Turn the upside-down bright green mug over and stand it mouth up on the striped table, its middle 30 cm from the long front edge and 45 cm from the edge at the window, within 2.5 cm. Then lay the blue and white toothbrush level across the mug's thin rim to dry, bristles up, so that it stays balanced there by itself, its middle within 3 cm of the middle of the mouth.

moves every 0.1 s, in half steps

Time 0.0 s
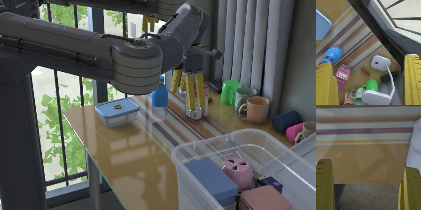C526 R525637543500600500533500406111e492580463 L497623685500600500513500599110e513579602

hold
L502506498500500494500
L504516496501500486500
L509532491502498470500
L515550485501498454500
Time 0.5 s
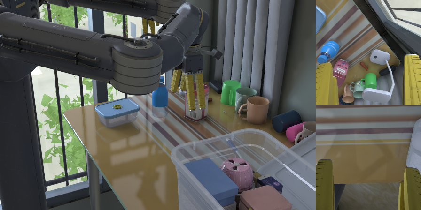C526 R525637543500600500533500406110e492580463 L498627684512599501512498599110e512582601

L521562481502496444500
L527566482500494438500
L537568485499492436500
L545568487496490438500e478578498
L555568486494488441500e473576486
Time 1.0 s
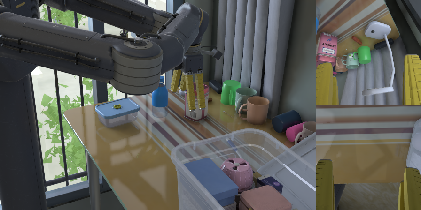C526 R525637543500600500533500406110e492580463 L508647680567574504502494600110e508599601

L567568483492488447500e480546478
L578566480493492459500e493508479
L584558480494494471497e503480482
L588552480497494480500e509468487
L592550479499496488500
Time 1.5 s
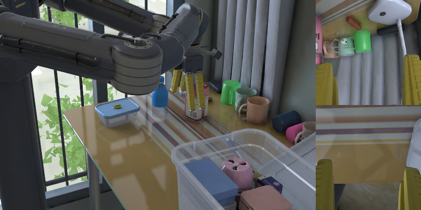C526 R525637543500600500533500406110e492580463 L530663675586551506494499600110e506602596

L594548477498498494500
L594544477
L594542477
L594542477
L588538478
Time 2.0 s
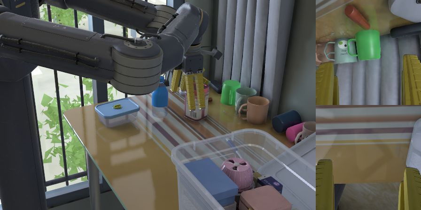C526 R525637543500600500533500406110e492580463 L555675669587549506494500600107e509595596

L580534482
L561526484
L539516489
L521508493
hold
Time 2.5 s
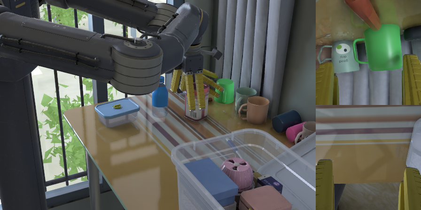C526 R525637543500600500533500406110e492580463 L567680666587549506494500600107e509594598

hold
hold
L506508504500496502500
L511518513500490504496e505490514
L516530523498482506500e505496516
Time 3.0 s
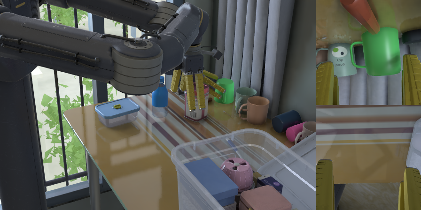C526 R525637543500600500533500406110e492580463 L568682667586551509490500600107e510593599

L518536529497480508484e498514506
L500526526500486506500e494520500
L482510523500492504500e498512502
L476502526500494504500e502502506
L486500525500492504500
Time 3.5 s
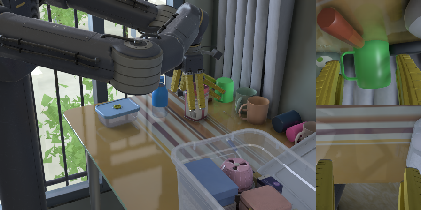C526 R525637543500600500533500406110e492580463 L567687675581555518478500597092e509596601

L505498518498482504500e501490492
L519498513497474508500e491508461
L525498510497472510503e469552432
L526496506497472508500e457574425
L528496500500474506500e473540452
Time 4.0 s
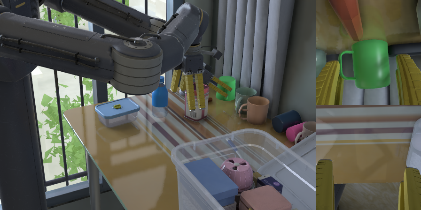C526 R525637543500600500533500406110e492580463 L572686678571561534456501590092e504604590

L526496502500478504500e497498486
L522496506500482502500
L510498503500488502500
L504498500
hold
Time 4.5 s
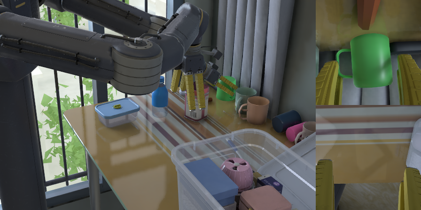C526 R525637543500600500533500406110e492580463 L575686679566563542446500584095e505601589

L500500500500500500469
hold
hold
hold
hold
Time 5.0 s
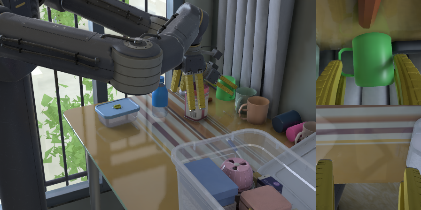C526 R525637543500600500533500406110e492580463 L576685678566563542446501584084e505601589

hold
hold
hold
hold
hold
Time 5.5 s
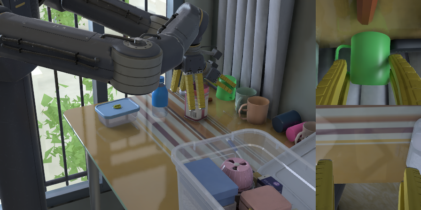C526 R525637543500600500533500406110e492580463 L575684679566562542446501584070e505600589

L496506494500504502500
L491502489500510500500
L487500483500516500500
L483500481500520500500
L481500479500520500500
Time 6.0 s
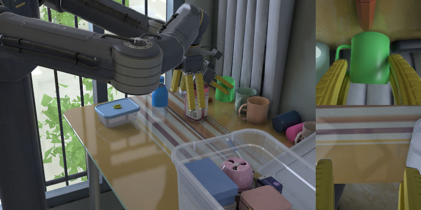C526 R525637543500600500533500406110e492580463 L573684676570562534455502589069e503603586

L479502478500520500500
L483502481500518500500
L489502487500514500529
L494502494
hold
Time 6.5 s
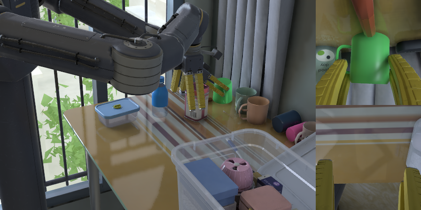C526 R525637543500600500533500406110e492580463 L569684671575562524468502595069e501607584

hold
hold
hold
hold
hold
L498498500
